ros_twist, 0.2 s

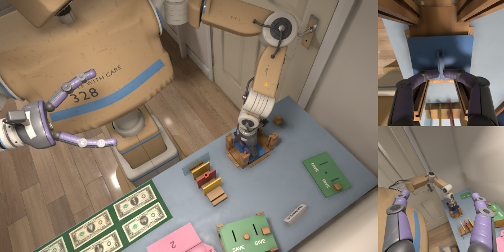R 280 -30 1349, 15 98 -14, 89 -20 -41, 126, tips 0 -74 146, 0 74 147. L 321 334 818, 0 -3 -100, 100 2 0, 6, tips 0 13 130, 0 -11 131. Base. Camera 656 15 1770, -49 17 -86, 50 86 -11

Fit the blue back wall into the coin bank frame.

right_twist: {linear: {x: 0.000, y: 0.000, z: 0.000}, angular: {x: 0.00, y: 0.00, z: 0.00}}
right_gripper: {position: 0.126}
right_thumb: {thumb_x: 0.000, thumb_y: 0.000, thumb_z: 0.000}
right_index: {index_x: 0.000, index_y: 0.000, index_z: 0.000}
left_twist: {linear: {x: 0.001, y: 0.003, z: 0.045}, angular: {x: -0.42, y: 0.01, z: 0.00}}
left_gripper: {position: 0.000}
left_thumb: {thumb_x: 0.000, thumb_y: 0.000, thumb_z: 0.000}
left_index: {index_x: 0.000, index_y: 0.000, index_z: 0.000}
cmd_vel: {linear: {x: 0.000, y: 0.000}, angular: {z: 0.00}}
